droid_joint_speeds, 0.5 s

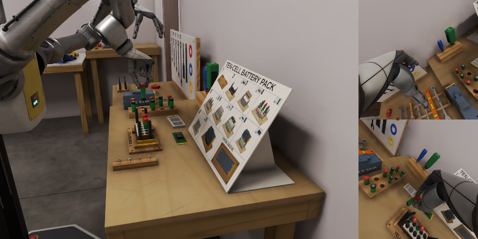R joints 123 45 -98 116 -100 58 -93, 496 33 178, 1 1 -100, 95 31 1, 4, tips 16 36 133, 17 65 135, 7 49 67, -11 46 60. L joints 58 78 -13 123 82 -103 52, 560 368 326, 0 0 -100, -100 0 0, 104, tips 9 10 133, 25 -112 135, 6 -113 135, -11 -113 131. Torso joints 639. Base. Camera 419 -1038 448, 18 91 -36, 98 -21 -2

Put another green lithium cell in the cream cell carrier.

[0.05, 0.52, -0.15, 0.32, -0.03, 0.17, 0.17, 1.00, 0.000, 0.000, 0.000, 0.000, 0.000, 0.000, 0.000, 0.000, 0.000, 0.000, 0.000, 0.000, 0.00, 0.00, 0.00, -0.01, 0.00, 0.00, 0.00, 0.00, 0.000, 0.000, 0.000, 0.000, 0.000, 0.000, 0.000, 0.000, 0.000, 0.000, 0.000, 0.000, -0.003, 0.000, 0.000, 0.000]
